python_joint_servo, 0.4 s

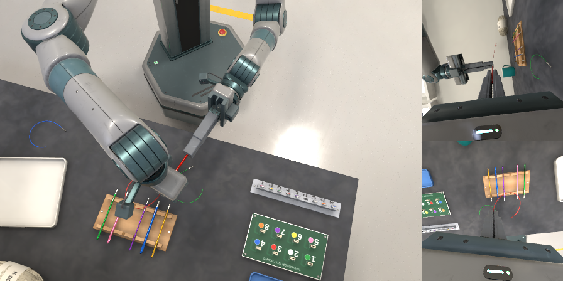R joints 98 40 -87 54 90 -101 74, 750 -443 1023, 0 0 -100, -86 -50 0, 2. L joints 41 -14 -42 81 -143 30 75, 695 -344 1014, 50 -86 0, 1 0 -100, 4. Torso joints 653. Camera 947 -422 1775, -31 17 -94, 48 88 0
right.servo_j([1.719, 0.695, -1.512, 0.940, 1.568, -1.759, 1.292])
right.gripper.move(0.002)
left.servo_j([0.724, -0.243, -0.737, 1.418, -2.487, 0.526, 1.311])
left.gripper.move(0.004)
torso.move(0.653)

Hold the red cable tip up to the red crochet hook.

right.gripper.move(0.000)
left.servo_j([0.874, -0.119, -0.986, 1.417, -2.671, 0.395, 0.931])
left.gripper.move(0.000)
